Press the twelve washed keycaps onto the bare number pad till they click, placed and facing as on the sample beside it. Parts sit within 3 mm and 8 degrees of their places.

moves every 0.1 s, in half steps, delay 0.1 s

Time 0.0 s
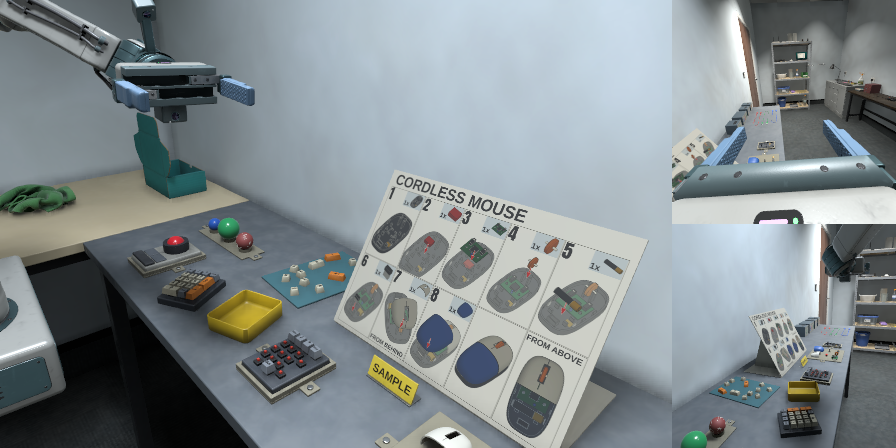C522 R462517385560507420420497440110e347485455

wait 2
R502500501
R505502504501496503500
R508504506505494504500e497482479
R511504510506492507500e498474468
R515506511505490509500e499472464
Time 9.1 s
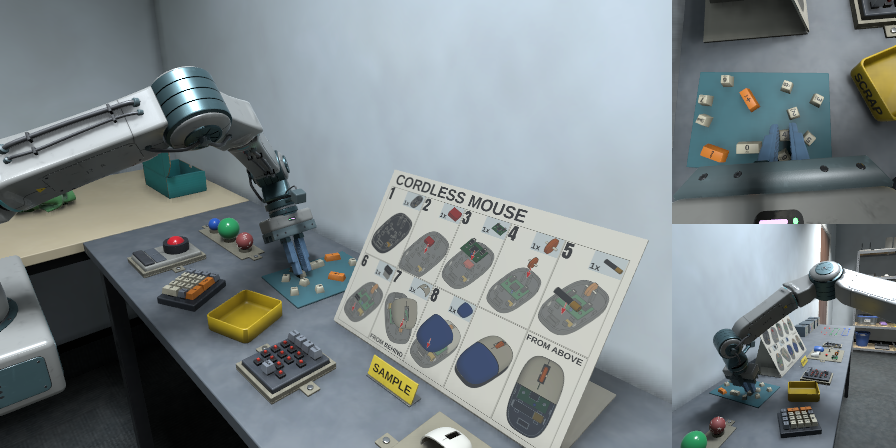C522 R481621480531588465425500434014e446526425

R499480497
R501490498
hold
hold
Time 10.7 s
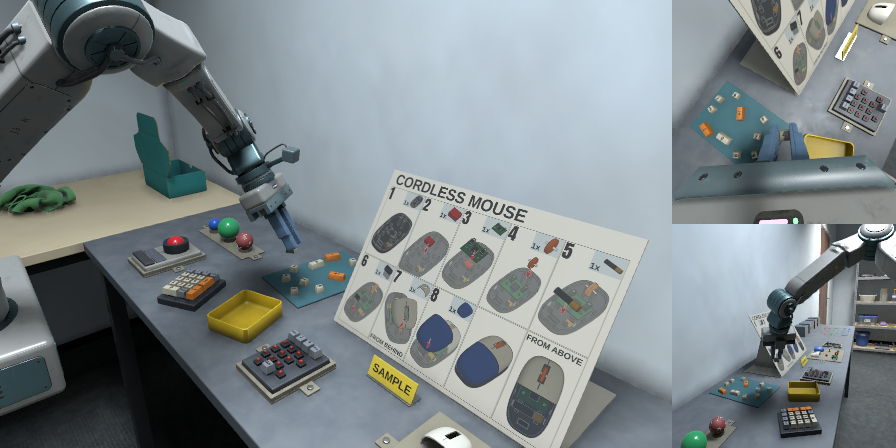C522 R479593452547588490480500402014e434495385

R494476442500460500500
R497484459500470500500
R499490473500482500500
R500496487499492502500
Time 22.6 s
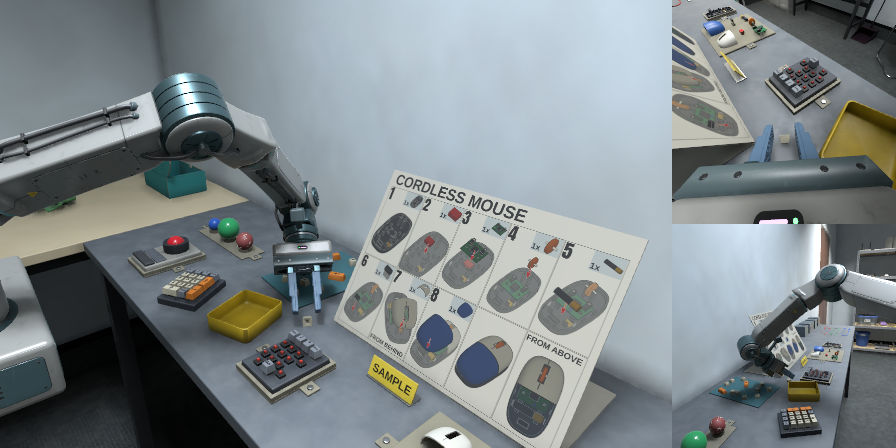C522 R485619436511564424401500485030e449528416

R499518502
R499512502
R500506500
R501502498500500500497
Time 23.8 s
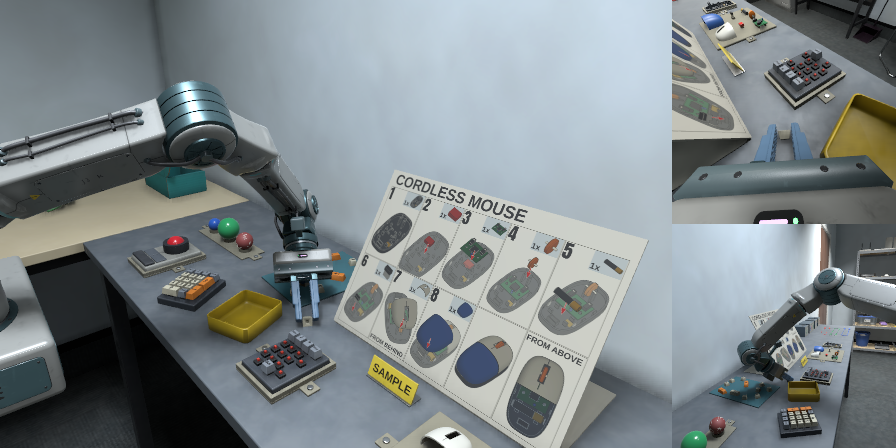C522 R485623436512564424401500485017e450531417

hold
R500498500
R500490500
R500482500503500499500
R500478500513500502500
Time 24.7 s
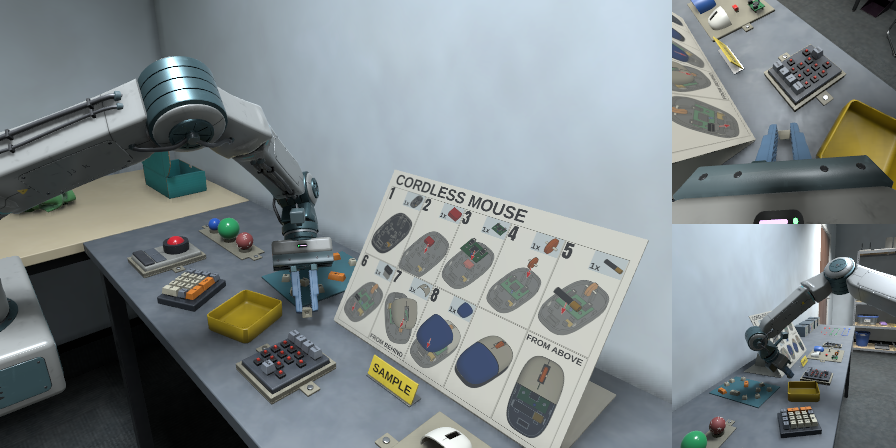C522 R485618435510579440401501485018e449522407

R500498500553500510500
R500500500553500510500
R500502500553500510500e491500389
R501504498553500510500
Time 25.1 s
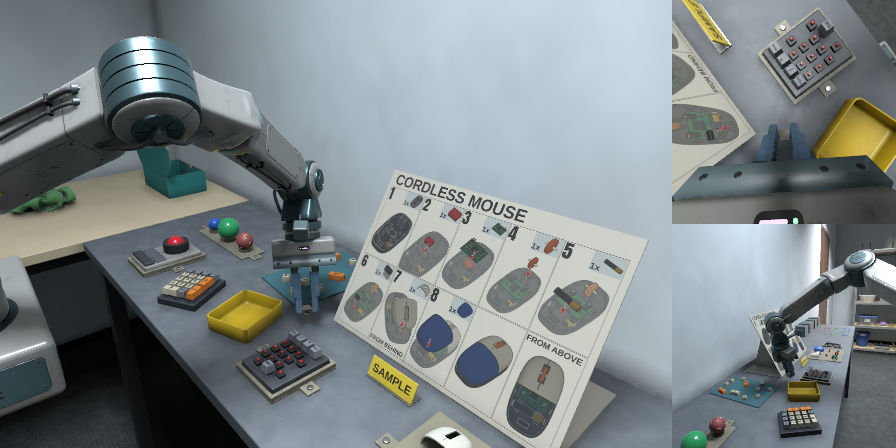C522 R485618435505596473401501485018e448516387

R501504498554500508500
R500506500552500507500
R499506502551500509500e485558391
R499510502553500510500
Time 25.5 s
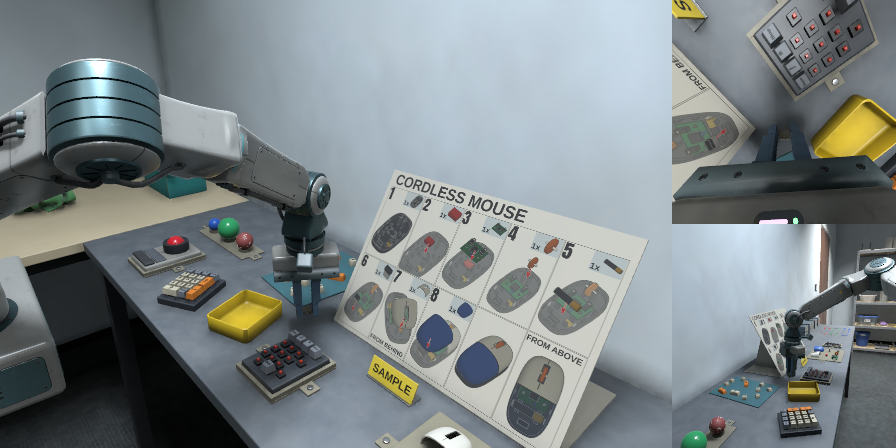C522 R485619435498599515401501485018e444524359

R502512501551500509500
R502516501539500505500
R499520502527500504500
R499520502514500502500
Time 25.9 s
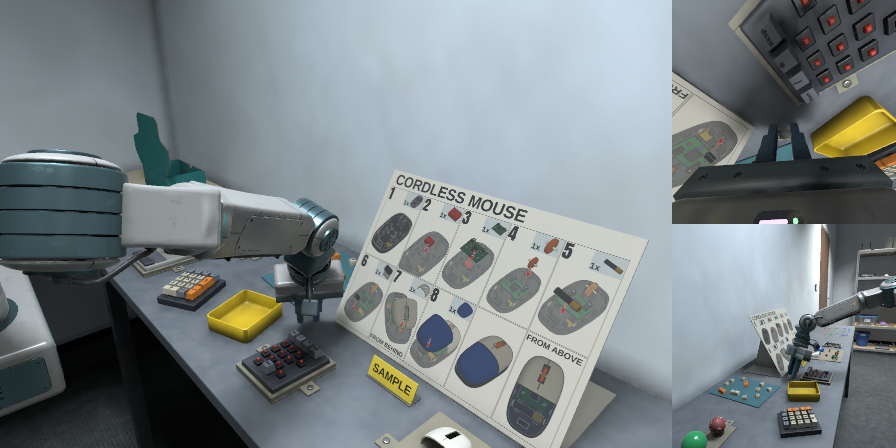C522 R486622435494591541401501485018e441536345

R500516500
R500510500
R500506500
hold
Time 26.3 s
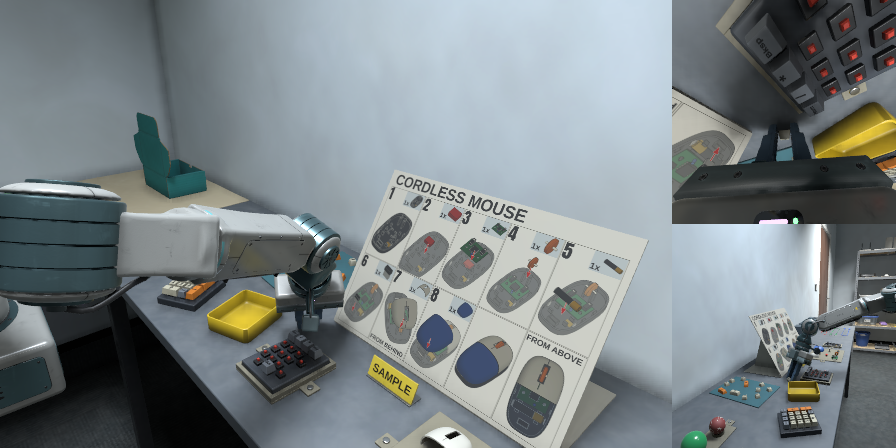C522 R486625435494589545401500485018e440541342

R500502500500500500512
hold
hold
hold
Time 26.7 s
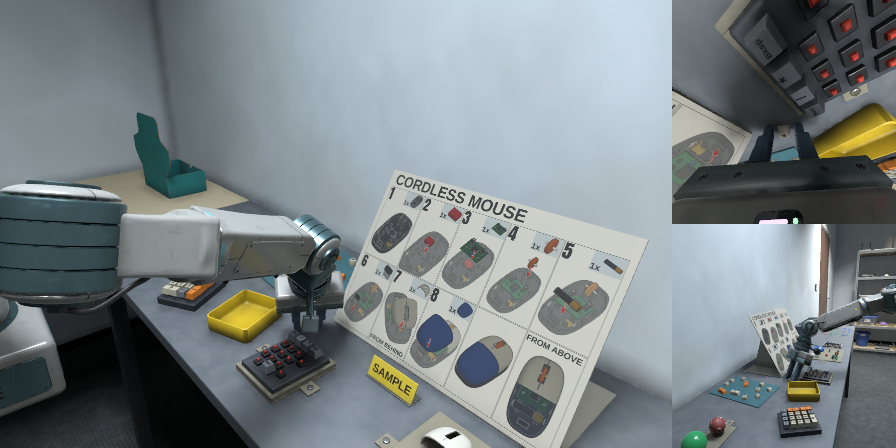C522 R486625435494589545401500485030e441541342

R500496500
R500486500
R500474500
R500464500
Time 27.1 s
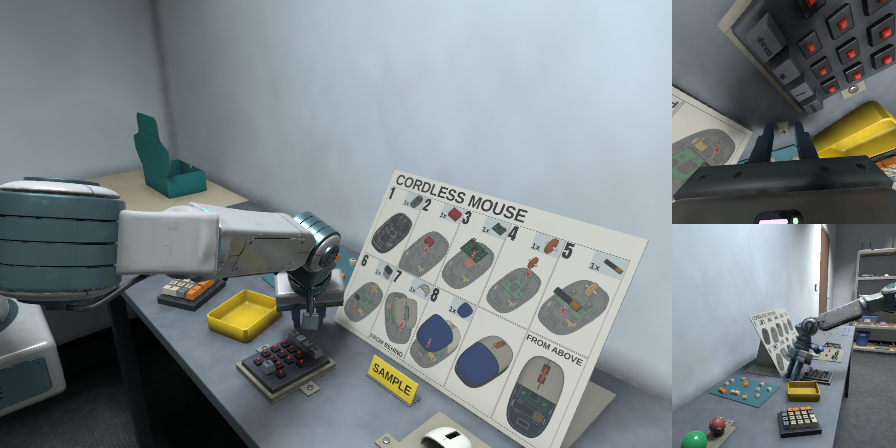C522 R486623435494589545401500485030e440541342

R500462500
R498472499
R497484501
R499492502
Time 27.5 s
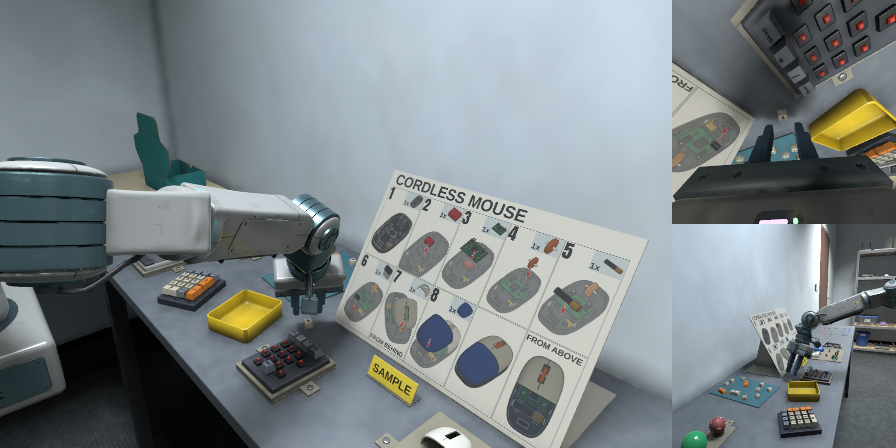C522 R485617435494589545401500485030e439537342

hold
hold
hold
R500500500492500498497
R501500498482498496496
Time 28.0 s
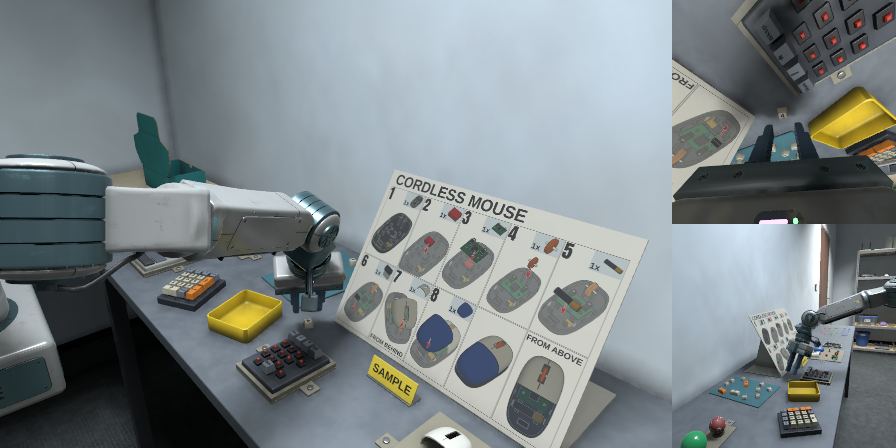C522 R486616435494589545401500485030e439536342

R500500500471498495500e514460544
R501502498465498494497
R502502496457496493500
R502502496452496490500
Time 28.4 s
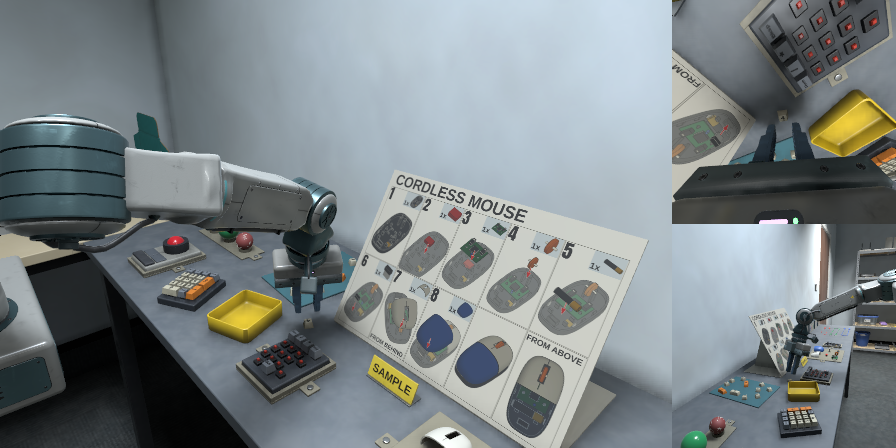C522 R486616435496596528401501484023e442528350

R501502498450496489500
R502502496450496489500
R502502496450496489500
R501504498450496489500
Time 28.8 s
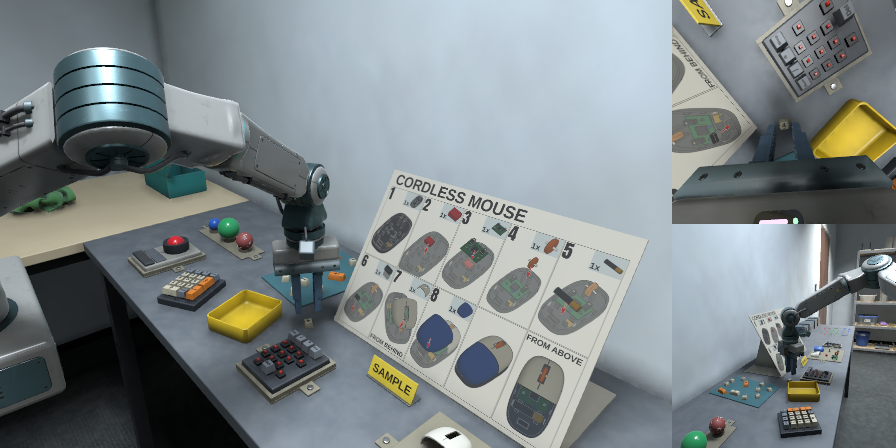C522 R486617434503599489402501480023e446516376

R500504500456496490500
R500504500464496492500e509508569
R501504498476498495500
R501506498484500497500
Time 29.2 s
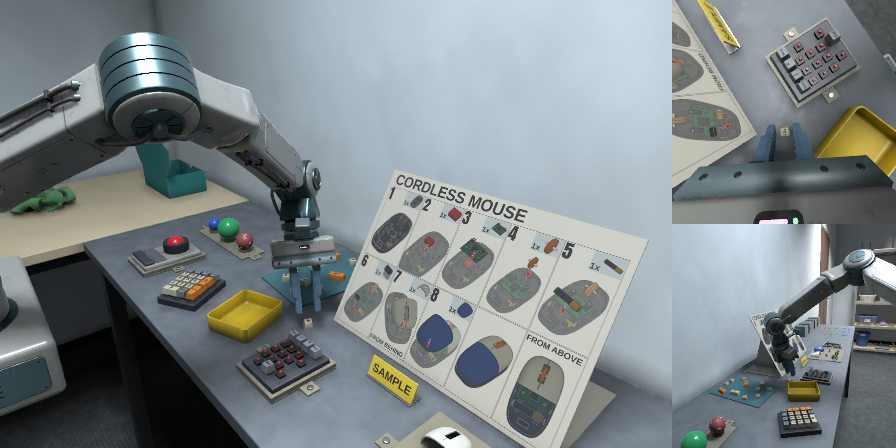C522 R486617434509592463403501477023e448516389

R500504500
R500504500496498498500
hold
hold
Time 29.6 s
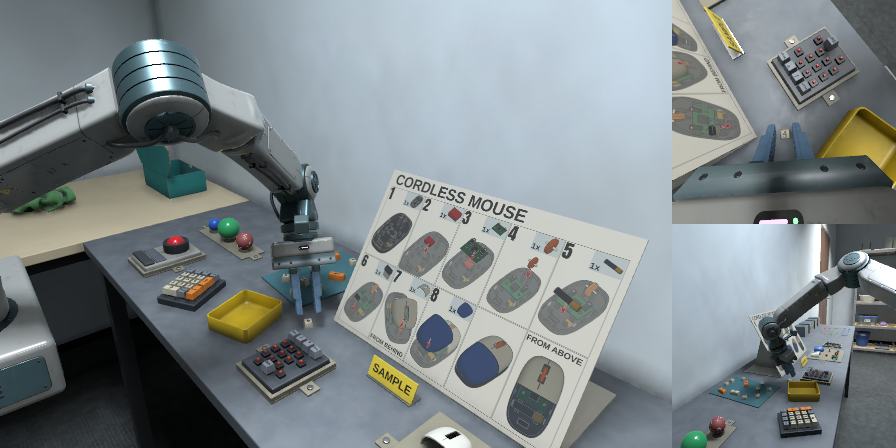C522 R486618434511589456403501477023e448517393

hold
R498512499
R500524500
R500526500
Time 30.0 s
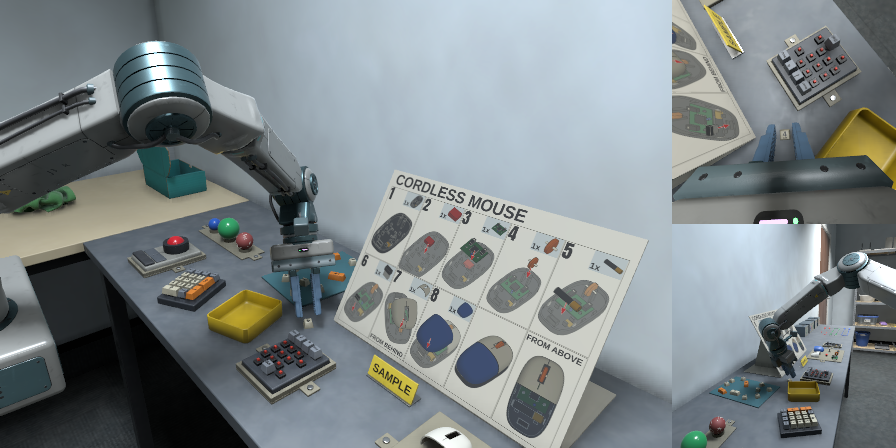C522 R486620434511589456403501477023e448518394

R500518500
R498510499
R500504500
hold
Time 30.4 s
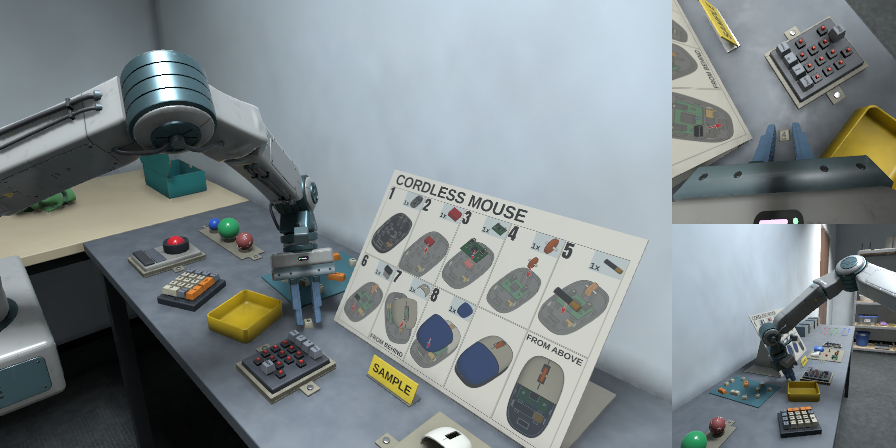C522 R486623434512589456403501477023e450520394

R500500500500500500497
R500500500500500500496
hold
R500500500500500500497
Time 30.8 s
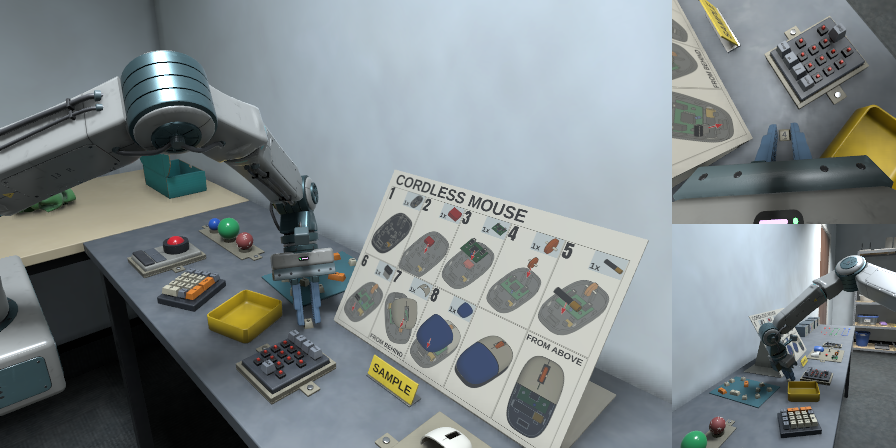C522 R486624434512589456403501477019e450520394

hold
R498500499500500500497
hold
hold
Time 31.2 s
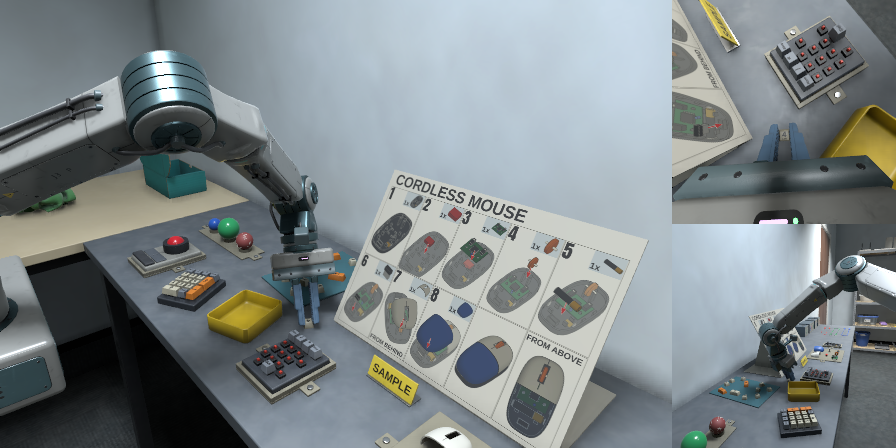C522 R486624434512589456403501476015e449520394

R500496500500500500496
R502484501500500500509
R500470500
R501470498
R501480498
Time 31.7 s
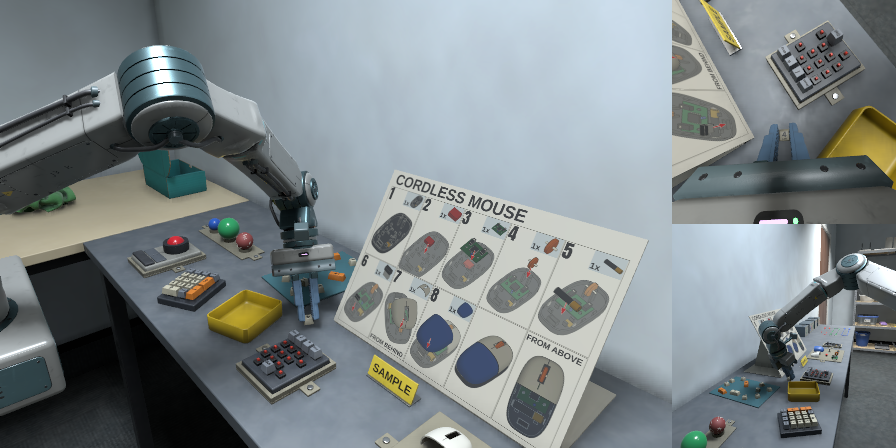C522 R486621434512589456403501476015e449518394

hold
hold
hold
R499486497500492500500
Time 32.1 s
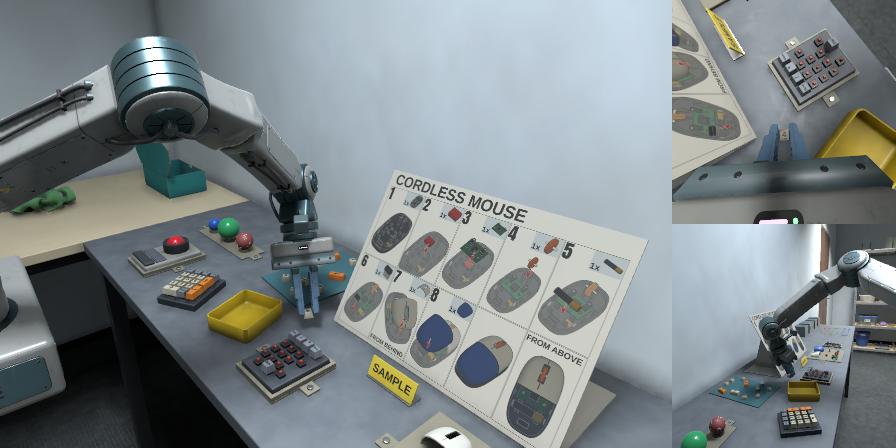C522 R486618434512589456403501476015e448516394

R496474494500482500500
R494470488500468500500e484470473
R494476484499458502500e481468465
R495480478499448502500e478464458
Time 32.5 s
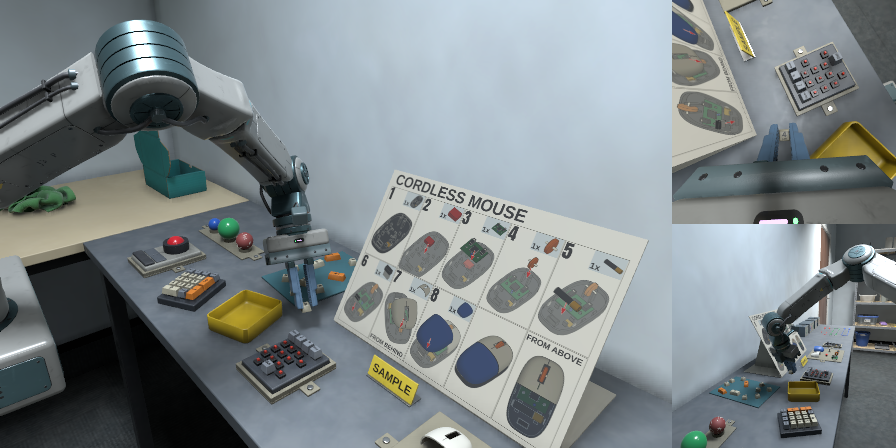C522 R485613432519589458408501461015e446512391

R491482476500442500500e473460454
R490488475500438500500e471462449
R491490478500438500500e469466448
R491492478500438500500e469470445
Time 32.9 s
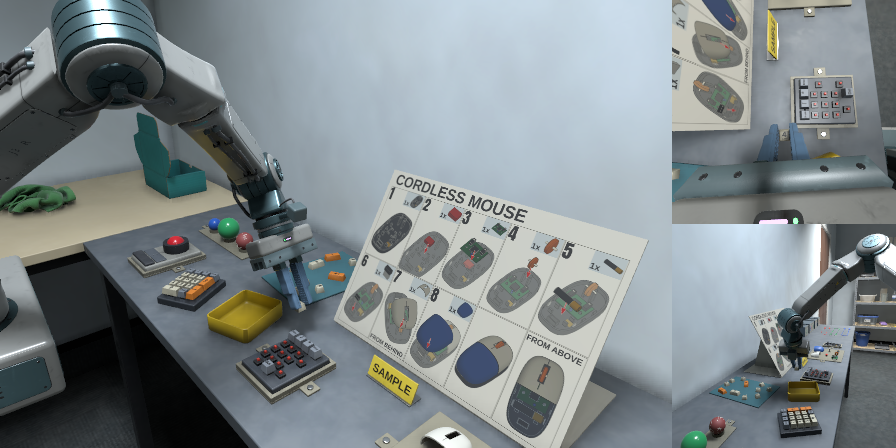C522 R484610427534589469432500426015e440505382

R491494478502438501500
R491496478502438501500
R489498477500438500500
R488498479500438500500e466484442
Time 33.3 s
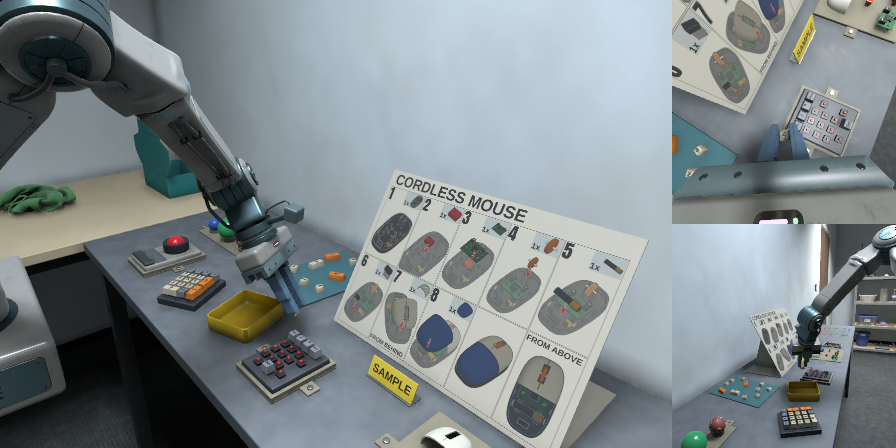C522 R482609423544589487471500404015e433499370

R488500479500438500500e464488441
R488502479500438500500e465490443
R486504478500438500500
R486506478502438501500
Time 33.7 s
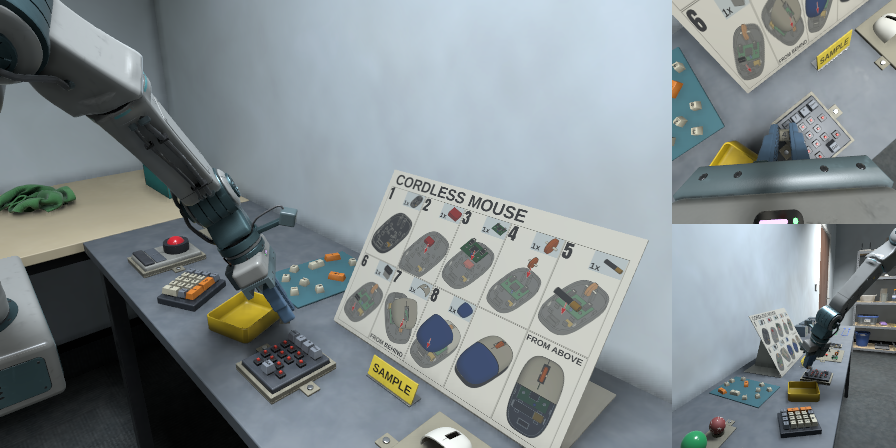C522 R479609418545589507516500401015e426496359

R488508479502440501500
R489510481500446500500
R490510484500456500500
R492512489500468500500
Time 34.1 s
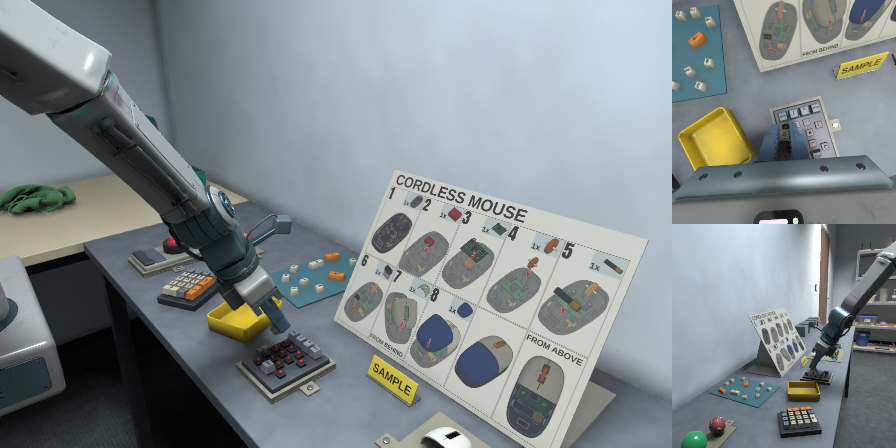C522 R477611414539589525554500416015e420493353

R496512494500480500500
R499510497500490500500e503508493
R499506497e502508490
hold
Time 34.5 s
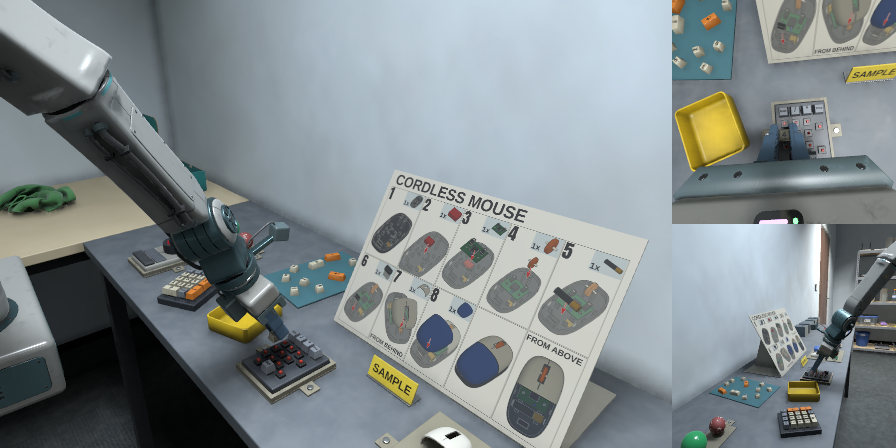C522 R476613413535589530565500424015e419492354

hold
hold
hold
R501508503500500500507
R501514503498500499492
